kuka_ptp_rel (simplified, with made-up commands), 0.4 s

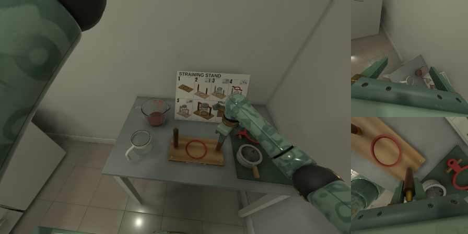R joints 47 19 -44 77 84 -124 -152, 515 -175 141, 1 -1 -100, 77 -63 1, 24. L joints 122 -23 64 138 50 125 -108, 310 456 572, 68 28 -67, 64 -67 37, 110. Torso joints 407. Base. Head 6 47. Camera 123 8 684, 68 7 -73, 10 -100 0

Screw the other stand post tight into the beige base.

R: PTP_REL {A1 0.01, A2 0.13, A3 -0.04, A4 0.10, A5 0.07, A6 0.04, A7 -0.01}
R: GRIP(0.4)
L: PTP_REL {A1 0.16, A2 0.04, A3 -0.01, A4 0.04, A5 -0.11, A6 -0.03, A7 -0.11}
